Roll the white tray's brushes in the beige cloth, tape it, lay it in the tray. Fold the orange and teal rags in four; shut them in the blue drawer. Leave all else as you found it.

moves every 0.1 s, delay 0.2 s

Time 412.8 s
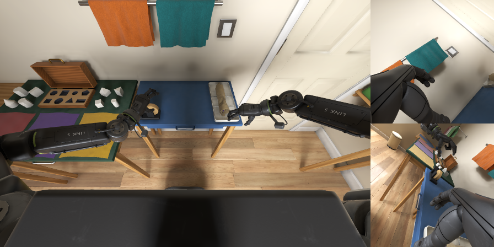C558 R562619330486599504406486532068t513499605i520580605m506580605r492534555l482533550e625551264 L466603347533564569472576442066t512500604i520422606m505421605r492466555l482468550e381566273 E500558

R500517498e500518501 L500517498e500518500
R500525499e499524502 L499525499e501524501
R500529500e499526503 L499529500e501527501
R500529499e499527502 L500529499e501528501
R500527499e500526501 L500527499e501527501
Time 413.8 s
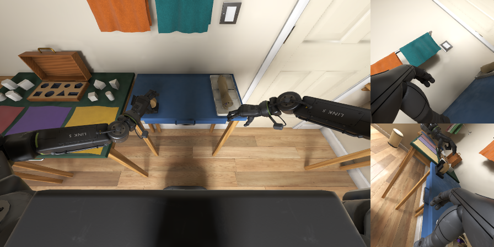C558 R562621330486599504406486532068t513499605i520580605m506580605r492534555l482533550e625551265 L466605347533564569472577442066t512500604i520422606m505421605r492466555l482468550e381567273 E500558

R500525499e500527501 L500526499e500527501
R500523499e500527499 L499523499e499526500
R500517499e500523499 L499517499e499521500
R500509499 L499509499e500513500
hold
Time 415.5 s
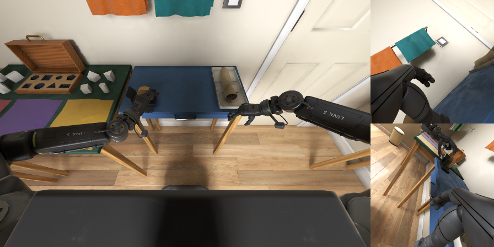C558 R562619330486599504406486532068t513499605i520580605m506580605r492534555l482533550e626557262 L466603347533564569472576442066t512500604i520422606m505421605r492466555l482468550e381566273 E500558

R498500499501501500500t500504500i500496500m500495501
R495501499502502502500t500510500i500490500m500489501e500511494
R490502498504503504500t500512500i500488500m500488500
R486503496506504506500t500511500i500488500m500488500
R482504495507506507500t500503500i500499500m500498500
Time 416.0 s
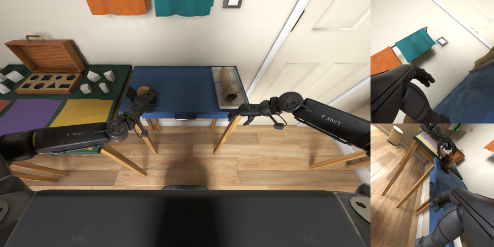C558 R560620330484598507408483534048t513509605i520569605m506569605r492534555l482533550e625562259 L466603347533564569472577442066t512500604i520422606m505421605r492466555l482468550e381566273 E500558

R480505494508507508500t501517497i499492499m499492498r500500499l500500498
R478507495509508509500t500501500i500498500m500498500r500500501l500500499
R478507495509508509500t500503500i500497500m500497500
R478508495509508509500t499496501m500501501r500500501l500500501
R478508495509508509500
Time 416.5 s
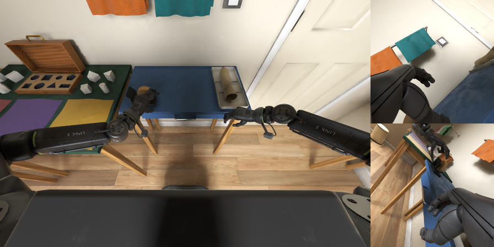C558 R551622329474594521415467540035t513516604i520564605m505563605r492534556l482533549e626564257 L466603347533564569472576442066t512500604i520422606m505421605r492466555l482468550e381566273 E500558

R479508496509508510500
R479508496509508510500
R479509497509508509500
R479509497509508509500e493524497
R479509497510508509500e490532492
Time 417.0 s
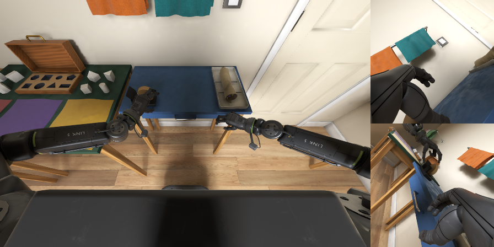C558 R542626328465586537426450545035t512516605i520564605m505564605r492534556l482533550e625569256 L466603347533564569472576442066t512500604i520422606m505421605r492466555l482468550e381566273 E500558

R481510497509508509500
R483511498509508509500
R483511499509508509500
R483512499510508510500
R483512499510508509500
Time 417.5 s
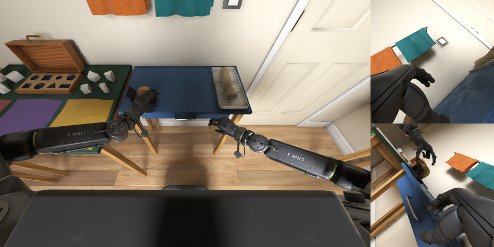C558 R534630328460576551437437545035t512516605i520564605m505564605r492534556l482533550e620583252 L466603347533564569472576442066t512500604i520422606m505421605r492466555l482468550e381566273 E500558

R483512498509508509500
R483512498509508509500
R483512499509508509500
R483512499509508509500
R483511500509508509500
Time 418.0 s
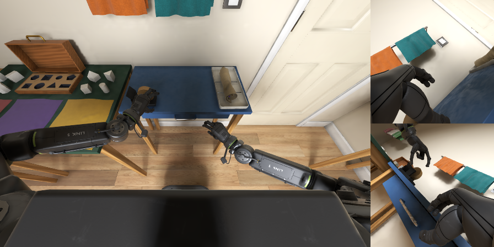C558 R526635329457560567454421541035t512516605i520564605m505564605r492534556l482533550e612595250 L466603347533564569472576442066t512500604i520422606m505421605r492466555l482468550e381566273 E500558

R483512500509508509500
R482511500509508509500
R481510501509509509500
R480510502509509509500
R480509505509508509500
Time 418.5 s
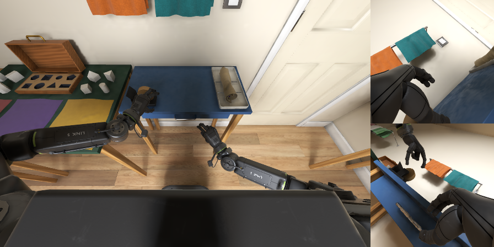C558 R519639329459546578468412535035t512516605i520564605m505564605r492534556l482533550e601606250 L466603347533564569472576442066t512500604i520422606m505421605r492466555l482468550e381566273 E500558

R479509509509508509500
R478508514509508509500
R478507516509508509500
R481505516507507508500
R484504514506505506500
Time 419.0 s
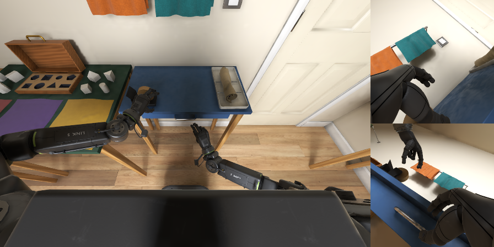C558 R510643334464529588485404525035t512515605i520564605m505564605r492534556l482533550e584616254 L466603347533564569472576442066t512500604i520422606m505421605r492466555l482468550e381566273 E500558

R489503511504504504500
R493502507503503503500
hold
R499499501
hold
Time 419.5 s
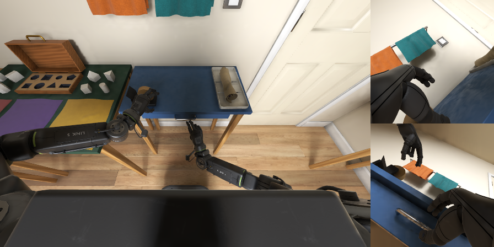C558 R506644339467521592493402519035t512515605i520564605m505564605r492534556l482533550e574619258 L466603347533564569472577442066t512500604i520422606m505421605r492466555l482468550e381566273 E500558

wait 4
R501500499
R502500500
hold
hold
R501500499
hold
